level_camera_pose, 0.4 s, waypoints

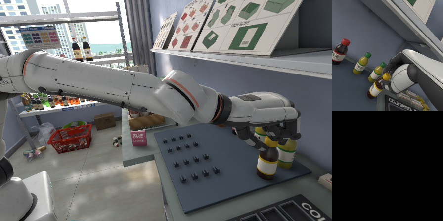R 248 254 350, 49 87 9, 85 -49 16, 21, tips 22 44 176, 33 86 178, 9 87 178, -14 57 87, -30 57 79. Base. Camera 1219, -3 39 92, 100 8 0
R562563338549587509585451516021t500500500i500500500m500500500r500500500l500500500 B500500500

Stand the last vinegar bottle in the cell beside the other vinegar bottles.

R557560339549587509585450516006t501517496i498490497m500492497r500501495l500501496
